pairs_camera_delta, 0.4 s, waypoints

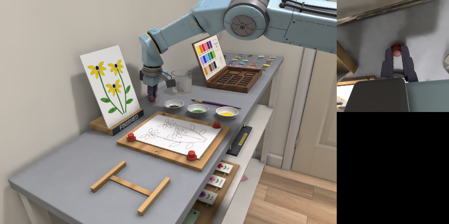R -62 -55 879, -7 86 50, 52 -40 76, 14. Camera 355, -5 -90 -44

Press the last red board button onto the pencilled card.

position x=+14 y=-10 z=-65 rotation rx=+0.1 ry=-0.1 rz=+0.0 grip=-14
